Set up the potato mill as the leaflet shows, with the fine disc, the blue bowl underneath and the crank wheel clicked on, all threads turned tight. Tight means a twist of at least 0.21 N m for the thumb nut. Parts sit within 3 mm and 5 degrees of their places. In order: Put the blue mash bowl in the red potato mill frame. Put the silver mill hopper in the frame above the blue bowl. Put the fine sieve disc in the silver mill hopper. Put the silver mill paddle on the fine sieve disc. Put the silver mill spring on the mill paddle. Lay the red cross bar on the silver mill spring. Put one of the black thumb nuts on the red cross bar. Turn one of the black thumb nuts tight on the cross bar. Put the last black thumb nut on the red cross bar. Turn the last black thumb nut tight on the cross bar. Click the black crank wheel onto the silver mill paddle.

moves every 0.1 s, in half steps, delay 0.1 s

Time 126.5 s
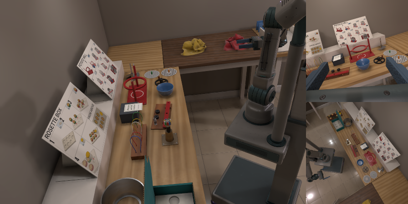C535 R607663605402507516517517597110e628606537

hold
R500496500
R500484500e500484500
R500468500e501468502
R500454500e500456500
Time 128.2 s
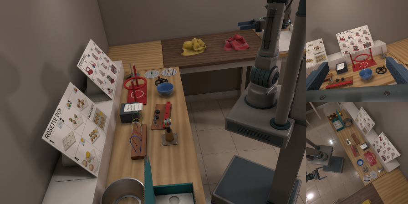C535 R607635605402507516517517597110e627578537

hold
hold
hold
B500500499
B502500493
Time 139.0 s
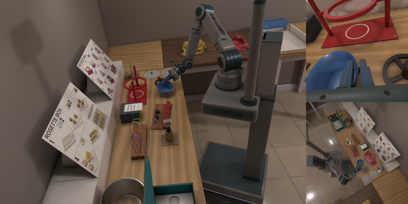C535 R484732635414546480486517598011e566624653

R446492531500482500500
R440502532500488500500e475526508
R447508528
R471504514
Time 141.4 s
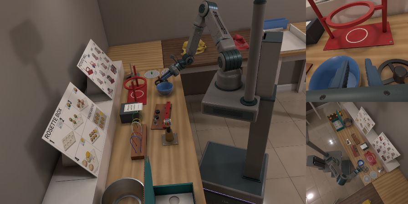C535 R486727638414546477484517597030e571620652

R492530493
R494532494
R496528493
R496524493
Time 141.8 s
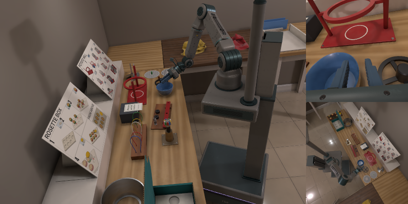C535 R484733637414546477484517597030e569625655

R495516496
R497510499
hold
hold
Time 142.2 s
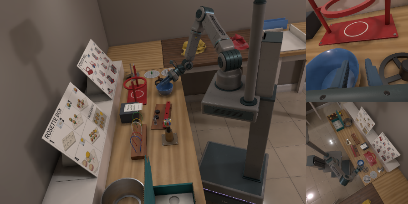C535 R483737636414546477484517597030e567629656

hold
R500500500499500498470
hold
R500500500500500500500
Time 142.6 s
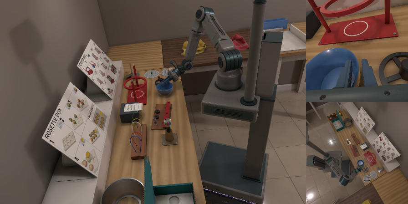C535 R483737636414547477484518597009e567629656

hold
R499496498
R499490498
R497480502498498501500
R491470505498494501500
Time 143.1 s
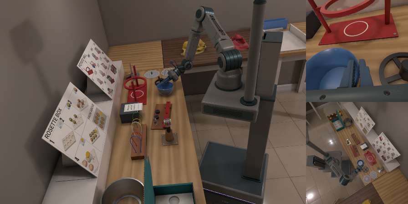C535 R483736636414547477484517597009e567628656

R478466513500490500500
R461470520500486500500
R444482528500488500500e477506497
R430498531e467522503
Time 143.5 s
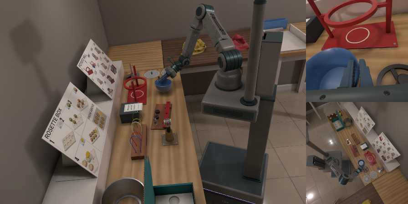C535 R479730638416546472477517596009e566624654

R429508530
R436512526497504499500
R454510520497506499500
R470506513500506500500
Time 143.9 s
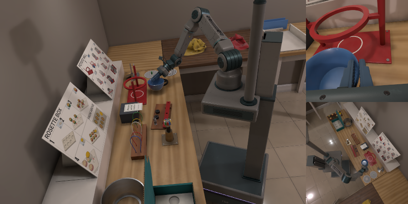C535 R465731644417546470475518595009e559629654

R483502507
hold
hold
hold
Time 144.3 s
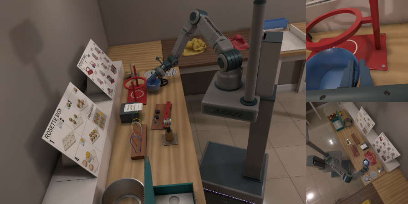C535 R460732646416546472478518596009e556631654

hold
R496498498
R489500497
R478502494503500498500
R471504494505500497500
